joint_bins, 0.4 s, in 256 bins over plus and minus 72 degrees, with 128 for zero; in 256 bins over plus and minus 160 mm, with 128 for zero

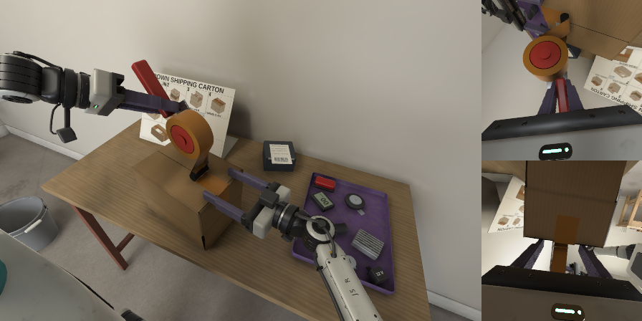R joints 62 70 -66 108 -15 44 94, 465 -112 206, 18 98 -6, -98 18 0, 90. L joints 117 44 -75 119 75 -66 94, 498 36 369, 75 -49 -45, 17 79 -58, 22. Torso joints 230. Base. Camera 125 -308 642, 68 29 -67, 41 -91 3

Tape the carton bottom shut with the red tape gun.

128 128 128 128 128 128 128 178 114 156 135 130 140 145 109 0 128 128 128 128
